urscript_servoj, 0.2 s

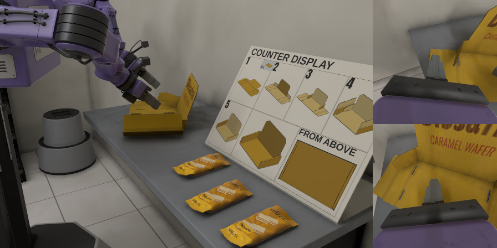R joints 93 34 63 126 6 67 71, 463 -1 53, 64 36 -68, 50 -87 1, 0. L joints 116 60 39 140 2 71 82, 467 197 74, 73 -5 -68, -6 -100 0, 0. Torso joints 712. Base. Camera 462 -1072 386, 9 93 -35, 100 -10 0
servoj([1.6164, 0.5938, 1.1025, 2.2035, 0.1045, 1.1742, 1.2364]) # right
rq_move(255) # right
servoj([2.0250, 1.0415, 0.6815, 2.4453, 0.0427, 1.2449, 1.4369]) # left
rq_move(255) # left
set_torso([0.712])
set_base([0.000, 0.000, 0.0000])

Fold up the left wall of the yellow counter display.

servoj([1.6057, 0.5933, 1.1011, 2.1958, 0.1000, 1.1416, 1.2351]) # right
servoj([1.9844, 1.0898, 0.6324, 2.3971, -0.0236, 1.2177, 1.4604]) # left
set_base([0.000, 0.000, -0.0004])
